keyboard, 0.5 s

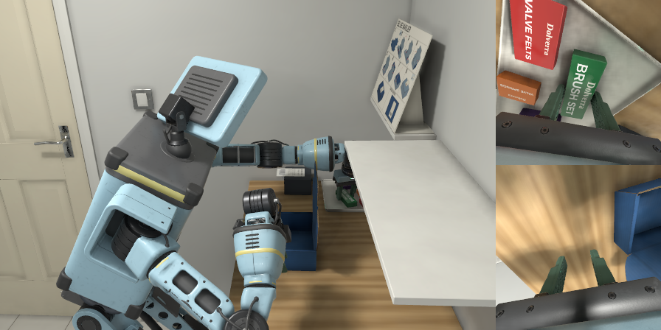R 64 730 1000, 27 95 16, 8 -19 98, 40. L 349 844 1571, -6 97 24, -97 0 -23, 45. Base. Camera 865, -2 41 91, 100 4 0

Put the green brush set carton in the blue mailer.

L> x8
